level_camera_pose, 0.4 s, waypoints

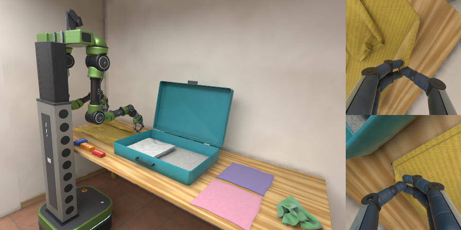R -274 565 1708, 10 98 14, -87 16 -47, 0, tips 0 -3 140, 12 7 144, -12 5 144. L -660 462 1977, 12 98 17, 27 -19 94, 0, tips 0 4 140, 12 -8 144, -12 -6 144. Base. Camera 636, 1 23 97, 100 -6 0
R431641677510598514413516453000t500500500i500500500m500500500 L335616744512598517527481594000t500500500i500500500m500500500 B500500500

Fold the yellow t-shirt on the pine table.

R429643673511598516416518449000t500518488i500483491m500484491 L328622734512598517527481594000t500482489i500518491m500517491
